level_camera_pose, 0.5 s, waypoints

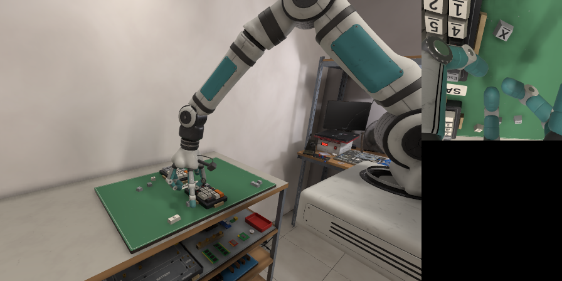R -74 364 663, -10 100 0, -100 -10 0, 22, tips 0 -20 134, 113 -37 129, 11 15 133, -11 15 133, -112 -36 130. Base. Camera 415, 1 27 96, 100 -4 0
R481591416490600500400490500022t500500500i500500500m500500500r500500500l500500500 B500500500

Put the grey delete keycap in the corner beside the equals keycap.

R439592429500600500404500473022t500500499r500499500l499499499
